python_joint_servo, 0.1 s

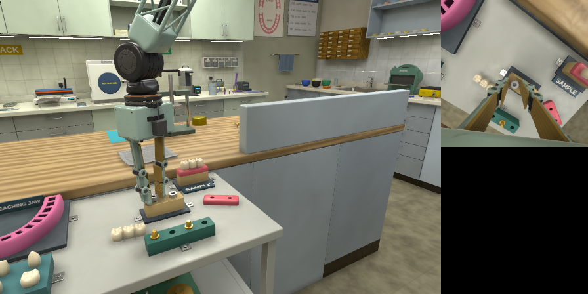R joints -41 45 97 0 37 -166, 647 532 72, 0 0 -100, 45 -89 0, 35. Torso joints 165. Camera -17 657 408, 85 -43 -31, -45 -89 -1
arm.servo_j([-0.711, 0.791, 1.699, 0.002, 0.652, -2.895])
arm.gripper.move(0.035)
torso.move(0.165)

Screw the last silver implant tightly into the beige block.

arm.servo_j([-0.711, 0.792, 1.698, 0.002, 0.653, -2.915])
